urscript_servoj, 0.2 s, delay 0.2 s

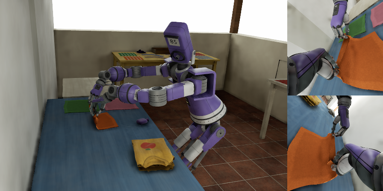R joints 103 45 -71 76 92 -51 -48, 665 -188 901, 31 -5 -95, 40 91 8, 0, tips 18 44 121, 22 60 125, 4 60 125, -12 55 122. L joints 116 25 -94 79 66 -41 13, 665 2 902, 24 4 -97, -65 74 -14, 0, tips 16 -43 122, 21 -57 125, 4 -58 125, -12 -53 122. Torso joints 375. Base. Camera 820 1525 1560, -27 -91 -32, -96 27 5
servoj([1.7938, 0.7797, -1.2359, 1.3254, 1.6020, -0.8830, -0.8357]) # right
rq_move(254) # right
set_thumb([0.018, 0.044, 0.121]) # right
set_index([0.022, 0.060, 0.125]) # right
set_middle([0.004, 0.060, 0.125]) # right
set_ring([-0.012, 0.055, 0.122]) # right
servoj([2.0229, 0.4387, -1.6321, 1.3850, 1.1521, -0.7203, 0.2272]) # left
rq_move(255) # left
set_thumb([0.016, -0.043, 0.122]) # left
set_index([0.021, -0.057, 0.125]) # left
set_middle([0.004, -0.058, 0.125]) # left
set_ring([-0.012, -0.053, 0.122]) # left
set_torso([0.375])
set_base([0.000, 0.000, 0.0000])

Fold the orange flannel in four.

servoj([1.7779, 0.7684, -1.2108, 1.2618, 1.7123, -0.9793, -0.9837]) # right
rq_move(255) # right
set_thumb([0.018, 0.060, 0.113]) # right
set_index([0.020, 0.045, 0.119]) # right
set_middle([0.004, 0.053, 0.121]) # right
servoj([2.0446, 0.4638, -1.6630, 1.4538, 1.2237, -0.7323, 0.1856]) # left
set_thumb([0.018, -0.063, 0.112]) # left
set_index([0.021, -0.043, 0.119]) # left
set_middle([0.004, -0.051, 0.122]) # left
set_ring([-0.012, -0.054, 0.122]) # left
set_torso([0.372])
